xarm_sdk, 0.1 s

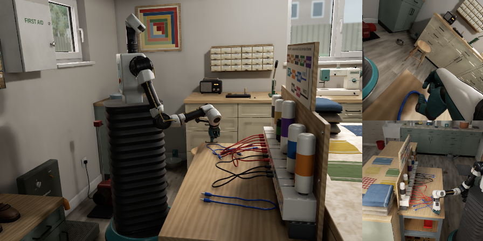R 431 -202 13, -1 0 -100, 40 92 0, 7, tips 17 31 106, 18 62 107, 6 44 73, -10 40 66, -21 39 59. Base. Camera -343 -1928 593, 31 93 -22, 95 -32 -4
arm.set_servo_cartesian([430.7, -202.3, 13.4, -179.9, -0.5, 156.5])
arm.set_gripper_position(59)
arm.move_thumb(17.4, 31.2, 105.7)
arm.move_index(17.9, 62.2, 106.9)
arm.move_middle(6.1, 43.6, 73.5)
arm.move_ring(-10.0, 40.0, 65.6)
arm.move_little(-21.0, 39.2, 59.4)
base.move(0.0, 0.0, 0.0)

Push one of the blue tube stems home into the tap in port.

arm.set_servo_cartesian([430.0, -202.8, -5.1, -179.5, -0.2, 158.0])
arm.set_gripper_position(81)
arm.move_thumb(17.4, 29.5, 106.6)
arm.move_index(17.9, 64.2, 108.0)
arm.move_middle(6.3, 43.7, 74.5)
arm.move_ring(-10.0, 40.2, 66.6)
arm.move_little(-20.6, 39.2, 58.6)
base.move(0.1, -0.1, 0.0)
